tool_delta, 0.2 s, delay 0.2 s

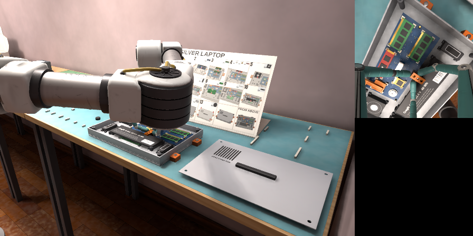R -90 411 802, 0 100 0, -57 0 -82, 20, tips 0 -15 166, 15 8 167, -16 7 167. Base. Camera 418, 0 39 92, 100 1 0

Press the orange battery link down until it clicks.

R498511491500500500507t500494501i503502501m499502500 B500500500
